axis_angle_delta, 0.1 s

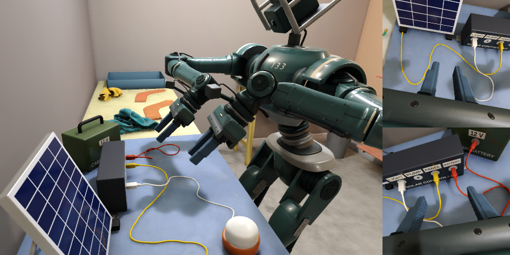R 485 1 152, 70 -9 -71, -13 -99 -1, 70. L 458 261 205, 66 -14 -74, -21 -98 -1, 25. Base. Camera 639 756 490, -30 -87 -38, -95 32 2

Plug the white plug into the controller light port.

right position: -1.4 -2.3 0.5; rotation: -0.53 0.63 -0.57 0.4
left position: 0.0 0.0 0.0
